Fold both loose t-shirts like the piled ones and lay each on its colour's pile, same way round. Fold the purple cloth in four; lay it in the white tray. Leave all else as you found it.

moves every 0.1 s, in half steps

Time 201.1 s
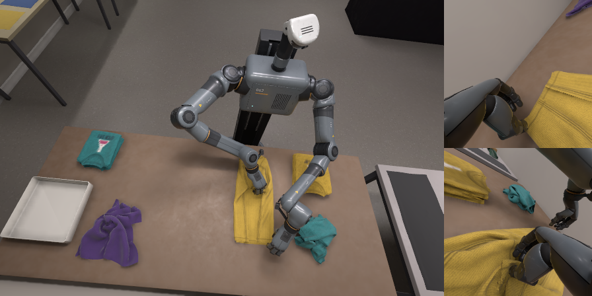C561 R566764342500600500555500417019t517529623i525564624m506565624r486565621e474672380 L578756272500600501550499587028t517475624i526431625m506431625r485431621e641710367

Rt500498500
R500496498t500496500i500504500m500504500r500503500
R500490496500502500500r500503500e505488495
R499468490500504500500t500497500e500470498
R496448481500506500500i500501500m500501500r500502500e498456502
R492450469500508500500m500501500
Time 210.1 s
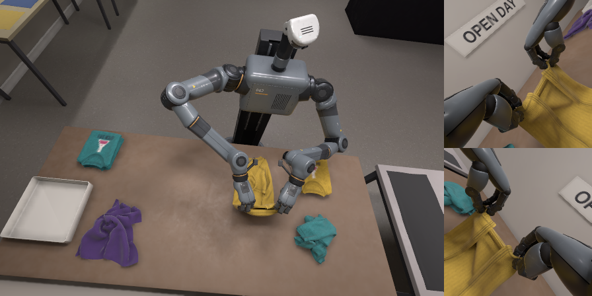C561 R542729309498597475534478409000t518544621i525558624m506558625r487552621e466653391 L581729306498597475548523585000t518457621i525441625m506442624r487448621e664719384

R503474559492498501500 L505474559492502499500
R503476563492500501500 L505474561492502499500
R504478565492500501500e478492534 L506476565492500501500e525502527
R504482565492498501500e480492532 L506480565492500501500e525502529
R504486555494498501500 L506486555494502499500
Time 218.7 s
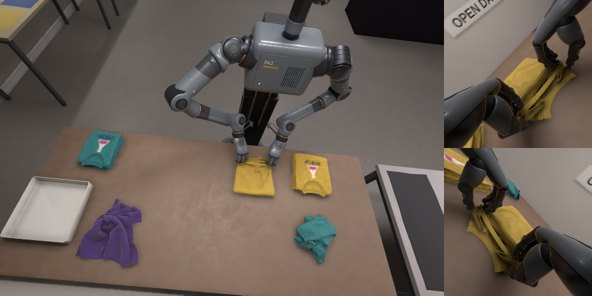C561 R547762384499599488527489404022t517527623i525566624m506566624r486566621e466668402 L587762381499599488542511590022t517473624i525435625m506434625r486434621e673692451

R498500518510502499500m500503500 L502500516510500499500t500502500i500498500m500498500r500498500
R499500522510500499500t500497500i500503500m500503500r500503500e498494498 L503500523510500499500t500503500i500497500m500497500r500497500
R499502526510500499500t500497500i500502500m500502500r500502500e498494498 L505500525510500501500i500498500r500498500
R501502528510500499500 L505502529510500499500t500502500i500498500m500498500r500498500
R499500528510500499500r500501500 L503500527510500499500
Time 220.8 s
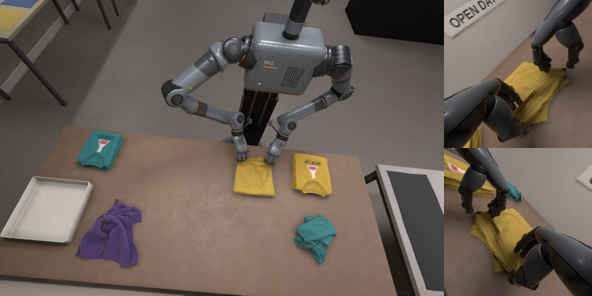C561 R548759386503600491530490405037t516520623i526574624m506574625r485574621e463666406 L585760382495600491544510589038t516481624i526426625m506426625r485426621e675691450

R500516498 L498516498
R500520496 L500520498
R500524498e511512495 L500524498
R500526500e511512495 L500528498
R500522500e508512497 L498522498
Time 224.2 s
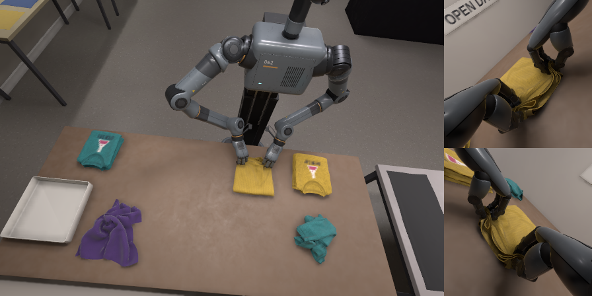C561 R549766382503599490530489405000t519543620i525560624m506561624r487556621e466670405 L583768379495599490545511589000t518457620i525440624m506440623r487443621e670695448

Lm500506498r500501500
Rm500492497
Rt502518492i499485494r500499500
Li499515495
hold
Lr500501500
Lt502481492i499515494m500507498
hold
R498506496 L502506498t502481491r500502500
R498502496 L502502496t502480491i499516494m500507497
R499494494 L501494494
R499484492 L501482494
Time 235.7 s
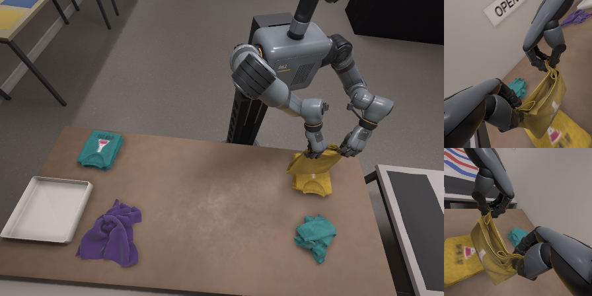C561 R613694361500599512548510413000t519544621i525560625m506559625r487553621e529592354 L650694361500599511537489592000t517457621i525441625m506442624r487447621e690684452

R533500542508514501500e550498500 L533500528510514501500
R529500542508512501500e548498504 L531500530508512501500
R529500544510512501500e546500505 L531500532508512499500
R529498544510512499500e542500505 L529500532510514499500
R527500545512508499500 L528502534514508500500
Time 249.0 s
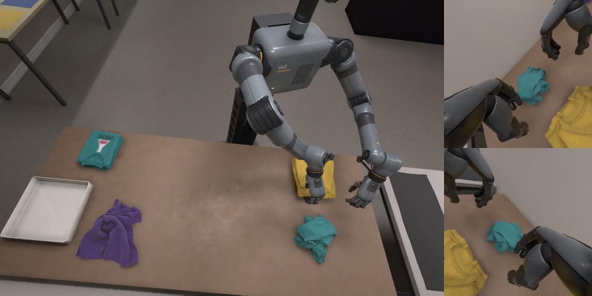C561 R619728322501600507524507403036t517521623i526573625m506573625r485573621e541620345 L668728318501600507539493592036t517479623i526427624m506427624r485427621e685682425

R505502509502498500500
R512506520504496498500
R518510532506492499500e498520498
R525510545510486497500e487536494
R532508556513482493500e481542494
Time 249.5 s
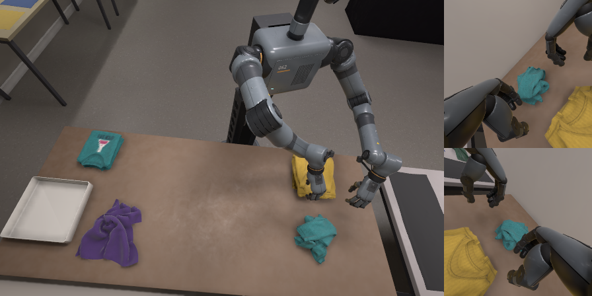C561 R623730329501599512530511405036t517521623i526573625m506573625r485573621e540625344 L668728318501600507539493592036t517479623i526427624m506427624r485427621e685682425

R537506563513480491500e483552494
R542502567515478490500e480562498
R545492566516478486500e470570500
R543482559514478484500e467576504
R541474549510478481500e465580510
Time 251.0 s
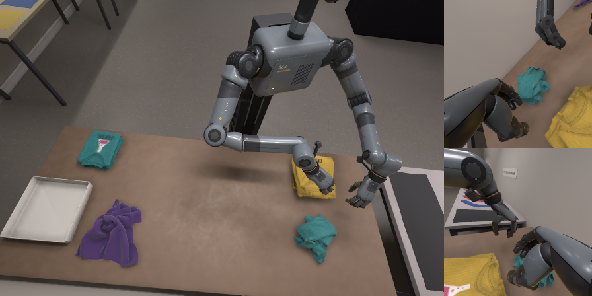C561 R623711328535592518563490423036t517521623i526573625m506573625r485573621e506682369 L668728318501600507539493592036t517479623i526427624m506427624r485427621e685682425

R375514419479514506500e447540574
R366518428479514510500e451532575
R362522439480514514500e455524571
R361522449482514518500e460518568
R368520460484512518500e465512560
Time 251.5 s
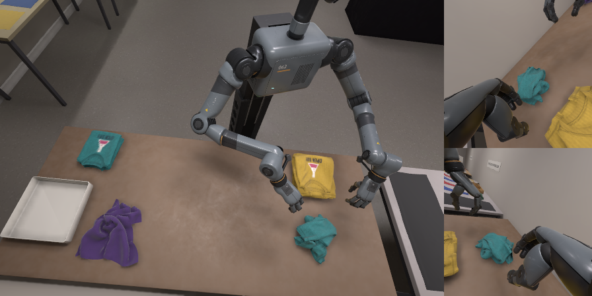C561 R586716309527596496555482418036t517521623i526573625m506573625r485573621e493690388 L668728318501600507539493592036t517479623i526427624m506427624r485427621e685682425

R380518472488510519500e470506553
R394516479490508519500e477502546
R411512486492506517500e481502538
R430510492494506513500e485500528
R454506497497504510500e490500519
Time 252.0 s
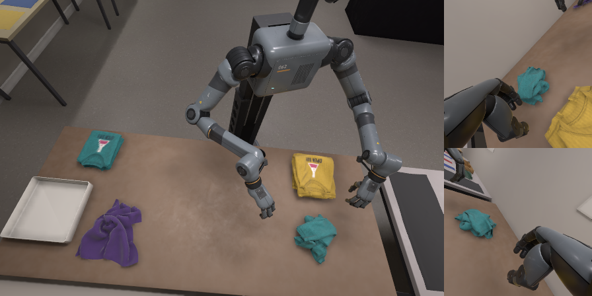C561 R559720304512598486552482416036t517521623i526573625m506573625r485573621e486691400 L668728318501600507539493592036t517479623i526427624m506427624r485427621e685682425

R474502497
hold
R498500500
hold
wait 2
L500498500
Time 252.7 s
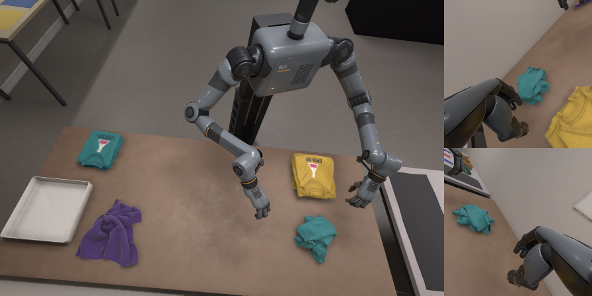C561 R555720304509599486552483416036t517521623i526573625m506573625r485573621e485690402 L668728318501600507539493592036t517479623i526427624m506427624r485427621e685682425

Re500508498 Le502506500
R502498500e498514496 Le504512500
Re499518494 Le506516499
Re497518494 L500498500e506518499
Re495522491 Le506522499
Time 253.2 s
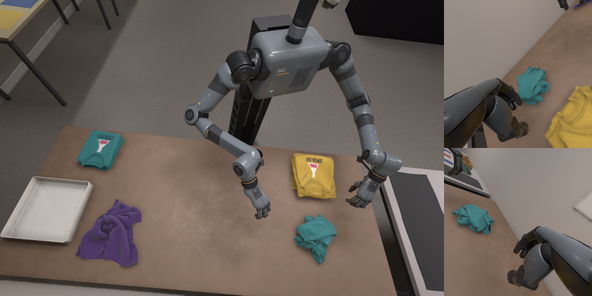C561 R555720304509599486552483416036t517521623i526573625m506573625r485573621e485694401 L668728318501600507538493592036t517479623i526427624m506427624r485427621e686685425

Re495524489 Le506524497
R500498500e495528489 L500498500e508526497
Re495530487 Le509528495
Re496532485 Le509530495
Re496532485 Le507530495
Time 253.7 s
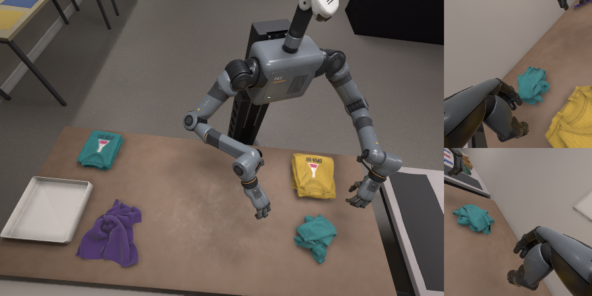C561 R555720304509599486552483416036t517521623i526573625m506573625r485573621e484702397 L668728318501600507538493592036t517479623i526427624m506427624r485427621e688693424

Re496530485 Le507528495
Re496530485 Le507526495
Re498530484 Le507528493
Re498530484 L500500502e507528493
Re498530484 Le507528493
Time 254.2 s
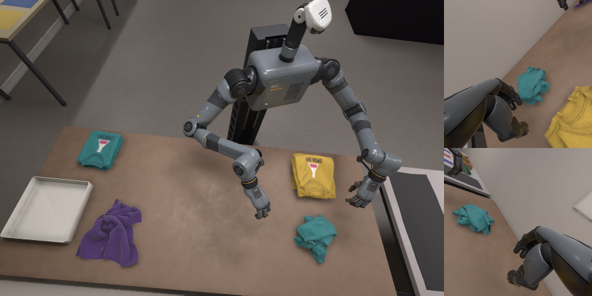C561 R555720304509599486552483416036t517521623i526573625m506573625r485573621e483710393 L668728318501600507538493592036t517479623i526427624m506427624r485427621e689700423

Re498530484 Le507528491
Re498528484 L500500500e505526491
Re500524486 Le505522493
R500500500e499520488 Le503518494
Re499516492 Le503514494
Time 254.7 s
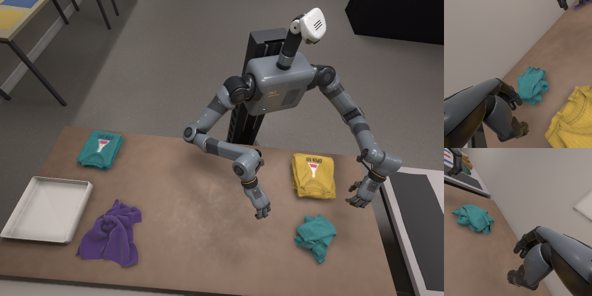C561 R555720304509599486552483416036t517521623i526573625m506573625r485573621e483717389 L668728318500600507538493592036t517479623i526427624m506427624r485427621e691707420

Re499512494 Le502512496
L500502500
hold
hold
hold
L491500487498498500500t500501500r500499500
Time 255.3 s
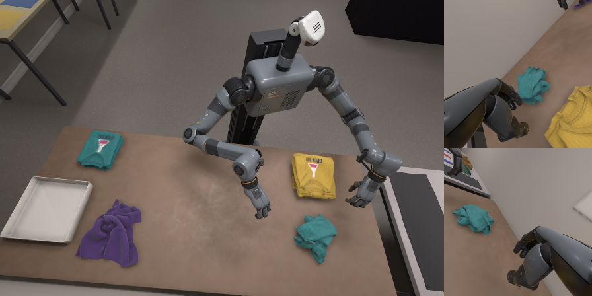C561 R555720304509599486552483416036t517521623i526573625m506573625r485573621e483718388 L668728318500600507538493592036t517479623i526427624m506427624r485427621e691708420

L481500470498496500500t500502500i500498500m500498500r500498500
L469502452498492500500
L461506439496488500500t500502500i500498500m500498500r500498500
L460506433494488499500
L461506435494488499500t500502500i500498500m500498500r500498500
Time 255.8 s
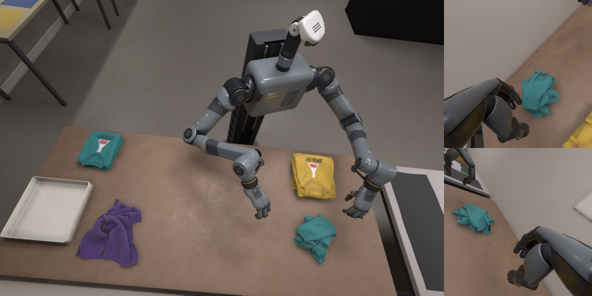C561 R555720303509599486552483416036t517521623i526573625m506573625r485573621e483718388 L661728307500600505532495595040t517481623i526425625m506425624r485425621e684707409

L461508437494488501500
L461510435494488501500t500502500
L463514435496488500500
L465516437496488500500
L465524439498488500500
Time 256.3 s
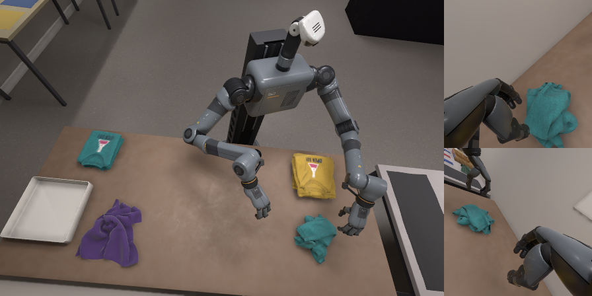C561 R555720304509599486552483416036t517521623i526573625m506573625r485573621e482718388 L651731289500600501521499598044t517483623i526423625m506423625r485423621e673704397

L467532440498488500500
L467540440498488500500
L469544442500488500500
L475538453500490500500
L482530466498492500500
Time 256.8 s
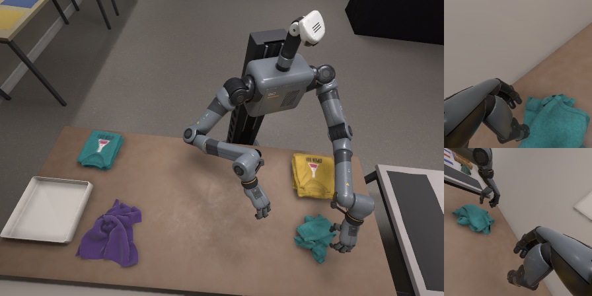C561 R555720303509599486552483416036t517521623i526573625m506573625r485573621e482718388 L642741273500600501510499599044t517484623i526423625m506423625r485423621e657698385

L492516485
L498506496
L502500500
hold
R502502498500502500500t500499500i500501500m500501500r500501500 L502498500
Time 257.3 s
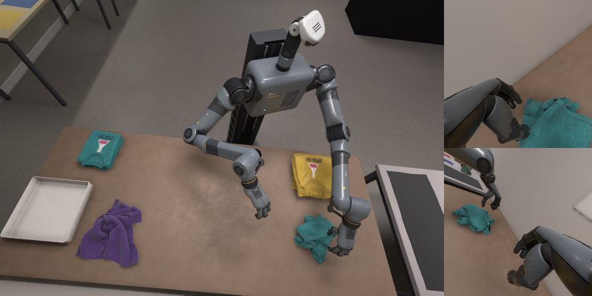C561 R555720304509599486552483416036t517521623i526573625m506573625r485573621e482718388 L641743271500600500508500600044t517484623i526423625m506423625r485423621e654698384

R515504492500504500500 L509494505500502500500
R530508483502506502500t500497500i500503500m500503500r500503500 L518486514500506500500t500499500
R549516474504510502500t500497500m500503500 L533478524500508500500
R564522467504512502500i500502500r500502500 L543474529500510500500r500501500
R569526464504514502500t500496500i500503500m500503500r500503500 L545472531500512500500t500495500i500502500m500501500
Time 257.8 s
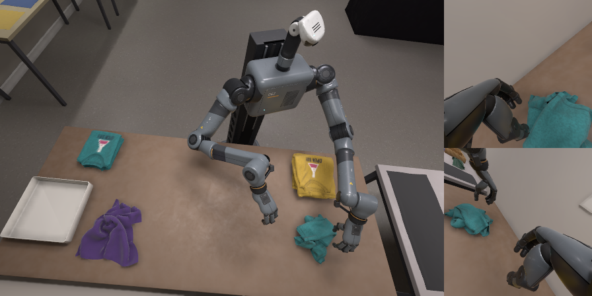C561 R565724298507599488546486412042t516518623i526576625m506576625r485576621e490719379 L647739275500600500514500599043t517483623i526423625m506423625r485423621e661700388

R569528464504514502500t500497500 L540470535500512500500t500499500
R567530464504514502500t500495500i500505500m500504500r500505500 L540470537500512500500t500497500i500502500r500501500
R564532465504514500500t500498500i500502500m500502500r500502500 L540470537500512500500t500501500i500499500r500501500
R563534465504514500500t500496500i500504500m500504500r500504500 L540472537500512500500i500500501m500501500
R563536465504514502500t500498500i500502500m500502500r500502500 L538474539502512500500t500501500i500501500m500502500r500501500
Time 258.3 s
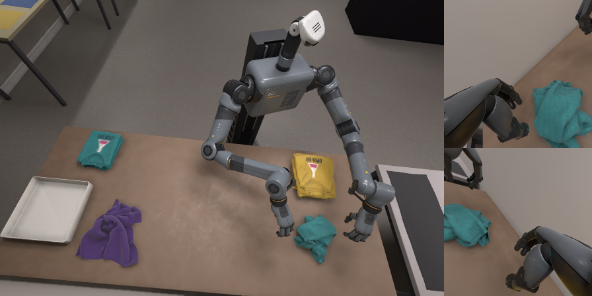C561 R582732288503600492534491406051t516513623i527581625m506581625r484581621e507719368 L658731284500600499525501597040t517481623i526424625m506424624r485425621e673702395

R563538465504514502500t500496500i500504500m500504500r500504500 L538472541502514500500t500496500i500502500m500501500
R563542465504516500500t500498500i500502500m500502500r500502500 L539472541500516500500t501500500r500501500
R563544465504516500500t501497500i500503500m500503500r500503500 L539472543500516500500t500499500m500501500r500501500
R561546465504514500500 L537474545502514500500m500499500r500501500
R556550468506514501500t500497500i500503500m500503500r500503500 L533474542502514500500i500501500m500501500r500501500
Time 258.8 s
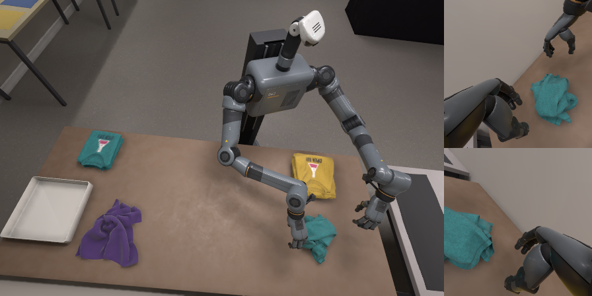C561 R599743279500600497521497402060t517509623i527585625m506585625r484585621e527717361 L668724296500600500538500593037t517480624i526426625m506426624r485426621e682702403

R551554474506516501500 L532478540500516500500
R547560479502514498500i500501500r500501500 L528478539500514500500
R540564487500510498500 L524480537502512500500e525492523
R529556491500506500500 L517484528502510500500e520490516
R519542496500504500500 L510488517500506500500
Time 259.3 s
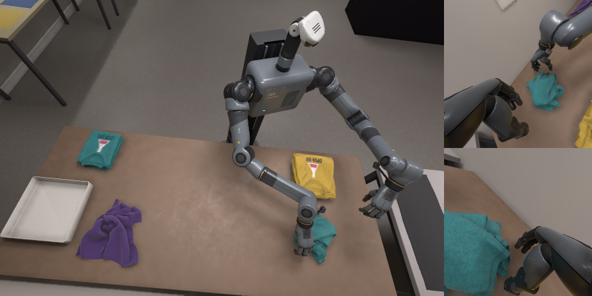C561 R610758274499600500511500401063t517507623i527587625m506587625r484587621e542715360 L675719305500600500548500588036t517480624i526427625m506426624r485426621e689700409

R508522497 L505494509
R502510500 L500500504
hold
hold
hold
hold
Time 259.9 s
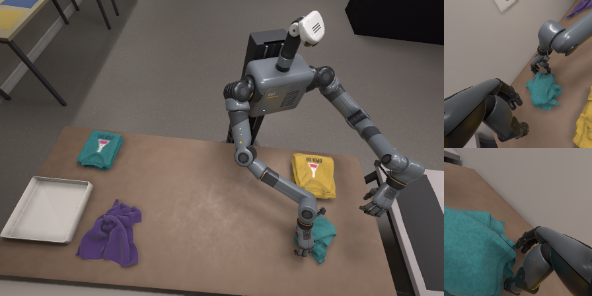C561 R612762273500600500509500400064t517507623i527587625m506587625r484587621e544715361 L676718306500600500549500587036t517480624i526427625m506426624r485426621e690700410

R500504500
R500508500
R502514500
R502518500
R504518500
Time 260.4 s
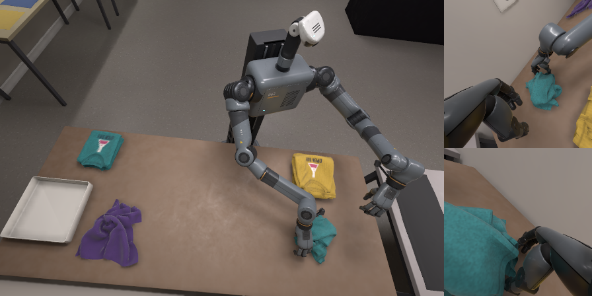C561 R612765273500600500509500400064t517507623i527587625m506587625r484587621e545715361 L676718306500600500549500587036t517480624i526427625m506426624r485426621e690700410

R506516499t500501500i500499500m500499500r500499500
R506512499
R504508498
R502504498
hold
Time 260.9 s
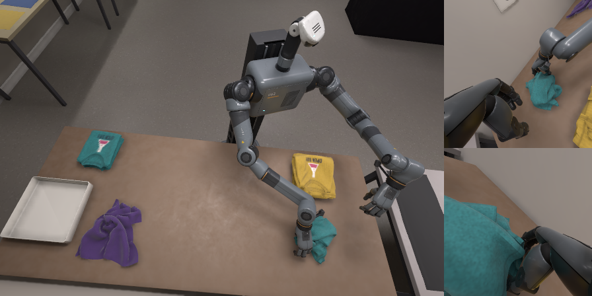C561 R613768273499600500509500400062t517507623i527586625m506586625r484586621e547715361 L676718306500600500549500587036t517480624i526427625m506426624r485426621e690700410

hold
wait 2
Rt500502500i500499500r500495500
R500500502t500508500i500496500m500498500r501494500
Rt500503500i500499500m500499500r500497500
Rt500508500i500496500m500497500r500497500
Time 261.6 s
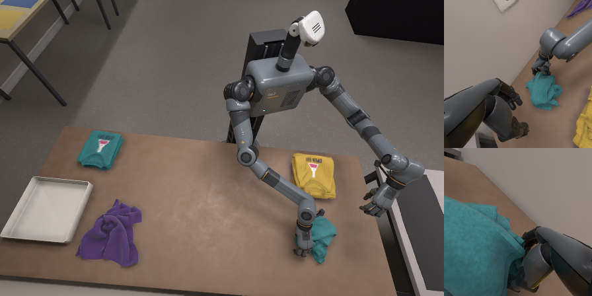C561 R614768273500600500509500400056t517512623i527583625m506585625r484581621e547715362 L676718306500600500549500587036t517480624i526427625m506426624r485426621e690700410

Rt500501500i500498500r500501500
Rt500502500m500499500r500497500
R500500502t500506500i500496500m500498500r500496500
Rt501513498i499492499m500496499
R500500502t501520497i499488499m500493499r500497500
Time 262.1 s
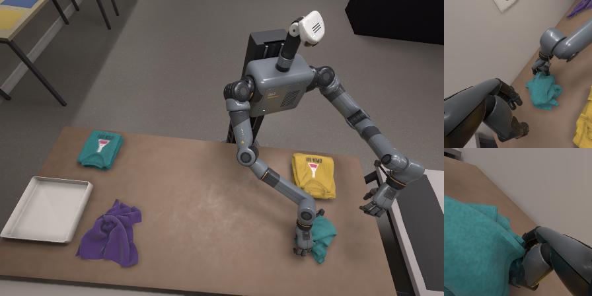C561 R614768273500600500509500400039t517523623i526576624m506580624r485577621e547715362 L676718306500600500549500587036t517480624i526427625m506426624r485426621e690700410

Rt500495500i500501500m500497500r500502500
Rt499491502i500503501m500497501r500499500
R500500502r500499500
Rt500499500i500498500m500498500r500497500
R500500502t500504500r501494500
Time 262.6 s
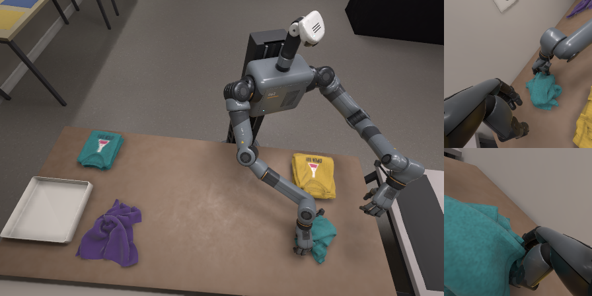C561 R614768274500600500509500400040t517519624i526575625m506576625r485575621e547715362 L676718307500600500549500587036t517480624i526427625m506426624r485426621e690700410

R500502502t501510498i500495499m500498499
R500500502t501513498i499493499m500497499
Rt501509498i500495499r500498500
Rt501510498i500494499m500496500r500498500
R500500502t500505499m500496500r500497500
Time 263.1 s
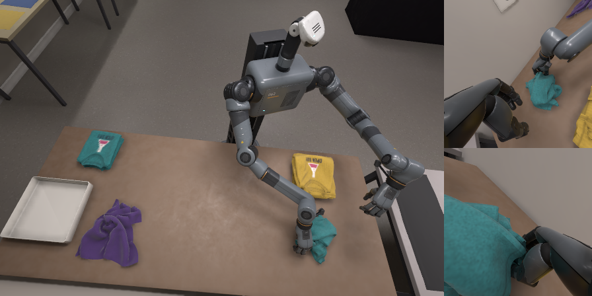C561 R614768274500600500509500400019t518534621i525567623m506572624r485569621e546716362 L676718306500600500549500587036t517480624i526427625m506426624r485426621e690700410

Rt501510498i499493499m500495500r500497500
R500500502m500496499r500497500
R500500502t500507498i500495499m500495499r500497500
R500500502i500497500r500496500
R500500502t499499501i500499500m500498500r500496500
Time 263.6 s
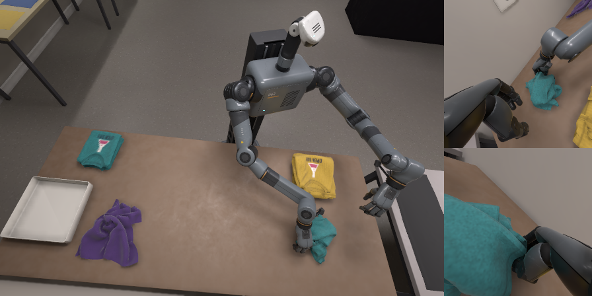C561 R614768275500600500509500400004t518542619i525561623m506565623r486564621e546716362 L676718306500600500549500587036t517480624i526427625m506426624r485426621e690700410

Rt500495502i500501501m500500501
Rt500500501i500499500m500499501r500498500
R500500502t500501500i500498500m500498500r500498500
Rt501509497i500494498m500496499
R500500502t501510496i499493498m500495499r500498500
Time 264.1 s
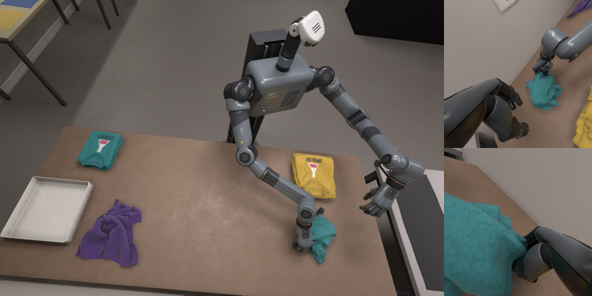C561 R614768275500600500509500400003t518541620i525559623m506563623r486561621e546716362 L676718306500600500549500587036t517480624i526427625m506426624r485426621e690700410

Rt501512496i499493498m500495499
R500500502t502515494i499490497m500495499r500498500
R500500504t502516493i499489496m500495498r500498500
Ri499487496m500495498r500498500
Rt503516493m500494498r500498500
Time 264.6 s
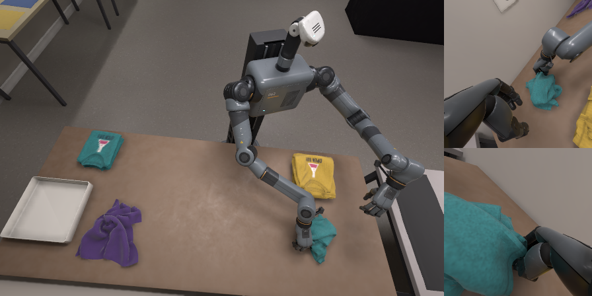C561 R614768276500600500509500400000t517544620i525559624m506560623r486558621e546717363 L676718306500600500549500587036t517480624i526427625m506426624r485426621e690700410

hold
R500498502t503517492i499487495m500494498r500498500
Ri499486495m500494498
R500500502
Rt503518492m500494498
Rr500499500
Ri499485495m500493498
Rt503519491i499485494m500493497r500499500
Rr500499500
Ri499484494m500493497r500499500
hold
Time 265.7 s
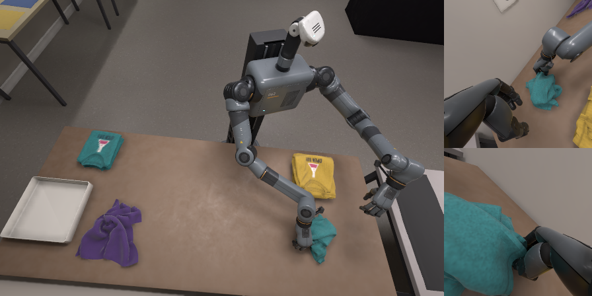C561 R614768276500600500509500400000t516544621i525558624m506559624r487554621e545717363 L676718306500600500549500587036t517480624i526427625m506426624r485426621e690700410

R498498500
R490486503496500500500t504520491
R477470505494500499500m500492497e462510500
R465450510492500499500e446512500
R456432513490500499500r500499500
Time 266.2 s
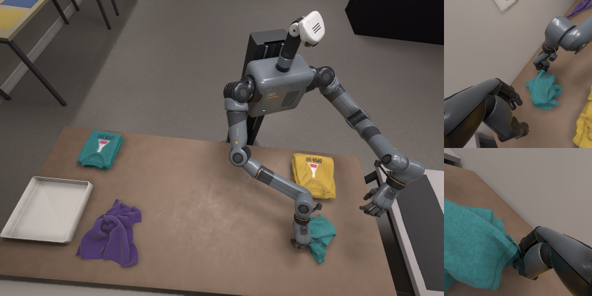C561 R608760277500600495510495401000t516544621i525559625m506559624r487554621e538719363 L676718306500600500549500587036t517480624i526427625m506426624r485426621e690700410

R456426517486500498500
R460424517484498498500
R462424518484498498500
R463422520484498498500
R465422522484498498500i499483493e455498503
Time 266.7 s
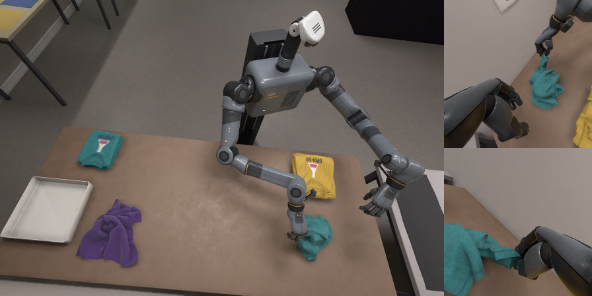C561 R598739282503598480511479403000t516544621i525559625m506559624r487553621e524722365 L676718306500600500549500587036t517480624i526427625m506426624r485426621e690700410

R465420522484498500500
R467420522484498500500
R467420522484498498500
R469420523484496498500
R469422525484496498500
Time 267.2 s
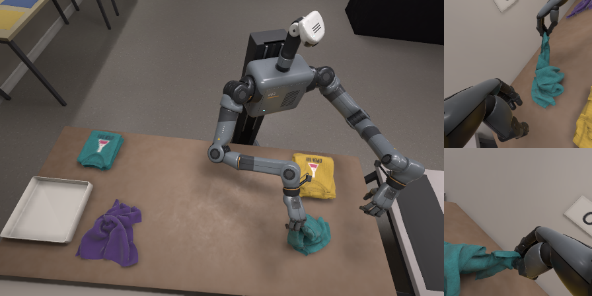C561 R589717287505593465513464407000t516544621i525559625m506559624r487553621e513721367 L676718306500600500549500587036t517480624i526427625m506426624r485426621e690700410

R469422525484498498500e468488500
R469422523484498498500
R471422525484496496500
R473422525484496496500
R473420525484498498500
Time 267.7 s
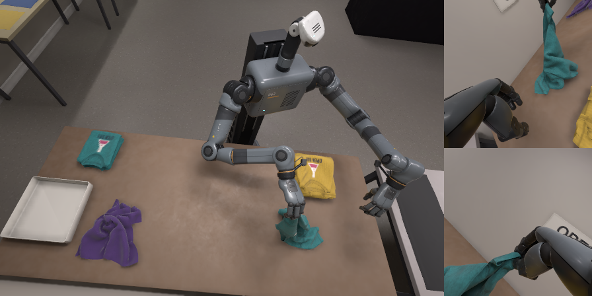C561 R581696294508587451514450414000t516545621i525559625m506559624r487553621e506718367 L676718306500600500549500587036t517480624i526427625m506426624r485426621e690700410

R475424525484498498500
R479438522486498498500e482486496
R484454516490498499500e486488496
R493476509e494494497
R498492502
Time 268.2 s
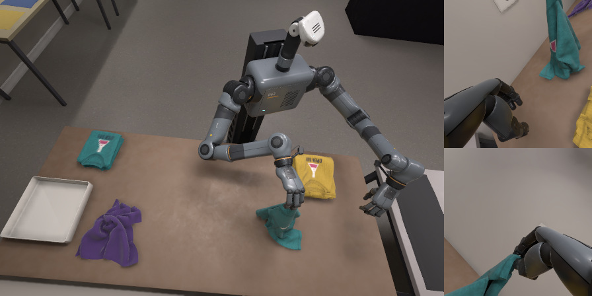C561 R577683298510582443515443420000t516545621i525559625m506559625r487553621e502715367 L676718307500600500549500587036t517480624i526427625m506426624r485426621e690700410

hold
hold
hold
hold
hold
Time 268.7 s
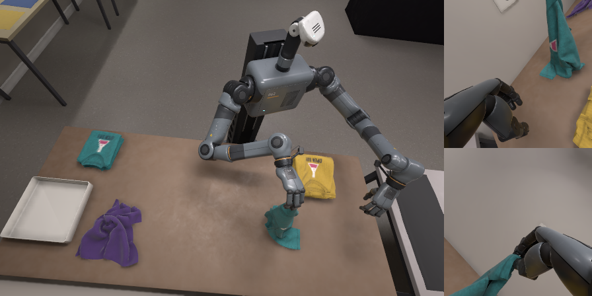C561 R577683297510582444515443419000t516545621i525559625m506559625r487553621e502715366 L676718306500600500549500587036t517480624i526427625m506426624r485426621e690700410

R500496500 L500496500
R500490500e498490502 L500490500e500488498
R500480502e498480502 L500480500e500478500
R500472502e498472502 L500472502e500470500
R500464502e500466502 L500464502e500464500
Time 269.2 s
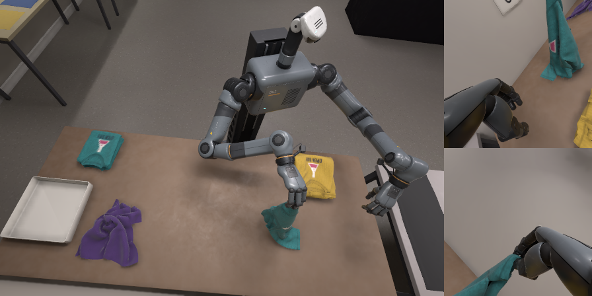C561 R577678297510582443515443419000t516545621i525559625m506559625r487553621e502711366 L676713307500600500549500587036t517480624i526427625m506426624r485426621e690696410

R500456500e500458500 L500456500e500456498
R500448500e500454496 L500448500e500452496
R500446500e503452494 L500446500e500452496
R500448502e502454496 L500448500e500452496
R500454502e500456500 L500454502e500456498
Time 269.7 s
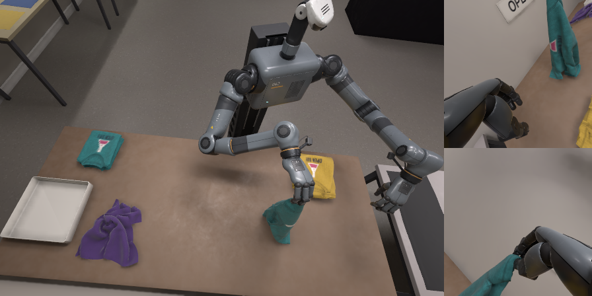C561 R577666297510582444515443419000t516545621i525559625m506559625r487553621e503699366 L676701306500600500549500587036t517480624i526427625m506426624r485426621e690684410

R500458500e498458502 L500458502e500458500
R500458500e498458502 L500458500e500456498
R500456500e500458500 L500456500e500456498
R500458500e500458502 L500458500e500458498
R500458502e498458502 L500458500e500456500
